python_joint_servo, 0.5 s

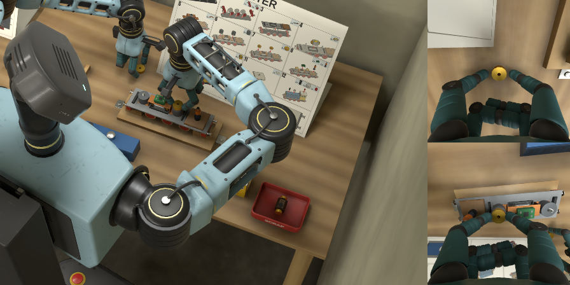R joints 88 20 -92 91 88 -87 -25, 465 -26 93, -1 0 -100, -10 100 0, 19, tips 18 -18 131, 19 18 133, -19 -19 81, -19 12 104. L joints 93 31 -113 81 -84 69 -122, 533 163 17, 0 0 -100, -98 -18 0, 32, tips 19 24 131, 19 -24 131, -19 19 81, -19 -12 104. Torso joints 676. Base. Camera -388 -540 1459, 48 24 -84, 52 -85 6
right.servo_j([1.528, 0.353, -1.606, 1.590, 1.532, -1.520, -0.432])
right.gripper.move(0.019)
right.move_thumb(0.018, -0.018, 0.131)
right.move_index(0.019, 0.018, 0.133)
right.move_middle(-0.019, -0.019, 0.081)
right.move_ring(-0.019, 0.012, 0.104)
left.servo_j([1.623, 0.543, -1.979, 1.412, -1.466, 1.201, -2.123])
left.gripper.move(0.032)
left.move_thumb(0.019, 0.024, 0.131)
left.move_index(0.019, -0.024, 0.131)
left.move_middle(-0.019, 0.019, 0.081)
left.move_ring(-0.019, -0.012, 0.104)
torso.move(0.676)
base.move(0.000, 0.000, 0.000)

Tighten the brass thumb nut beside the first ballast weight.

right.servo_j([1.520, 0.434, -1.597, 1.694, 1.516, -1.528, 0.851])
right.gripper.move(0.004)
right.move_thumb(0.018, -0.007, 0.127)
right.move_index(0.019, -0.001, 0.126)
right.move_middle(-0.019, -0.021, 0.084)
right.move_ring(-0.019, 0.021, 0.091)
left.servo_j([1.623, 0.544, -1.979, 1.414, -1.467, 1.201, -2.123])
left.move_index(0.019, -0.024, 0.132)
left.move_middle(-0.019, 0.021, 0.085)
left.move_ring(-0.019, -0.021, 0.091)
